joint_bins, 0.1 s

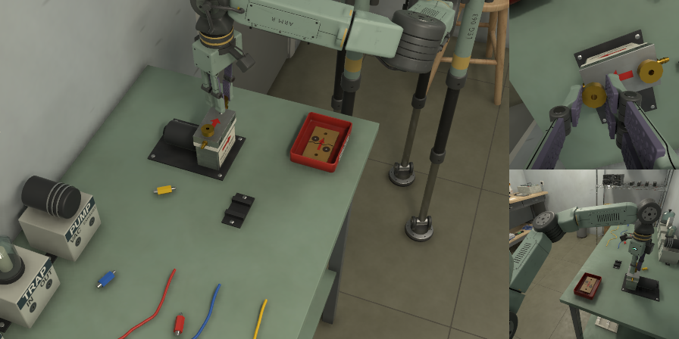R joints 15 115 82 85 65 100 -152, 477 -468 138, -1 1 -100, 74 -67 -1, 24. Torso joints 588. Base. Camera 1483 -397 1057, -66 0 -75, 1 100 -2

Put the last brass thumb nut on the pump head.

128 128 128 128 128 128 128 44 128 128 128 128
